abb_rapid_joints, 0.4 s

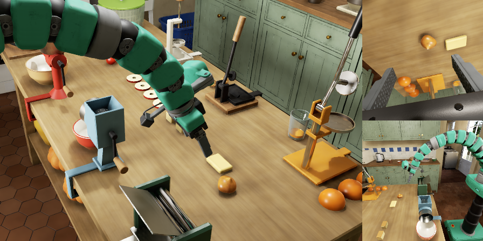R joints 5 17 0 16 1 14 -2, 777 -58 225, 41 -2 -91, 5 100 0, 85. Torso joints 440. Camera 303 -703 808, 46 70 -55, 85 -52 4
MoveAbsJ [4.7,16.9,0.0,15.8,1.0,14.0,-2.4], vmax, fine, tool0;
g_MoveTo 85.0;
Set_torso [439.8];

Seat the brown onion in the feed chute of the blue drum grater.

MoveAbsJ [4.5,21.4,-0.6,13.4,0.9,10.4,-0.7], vmax, fine, tool0;
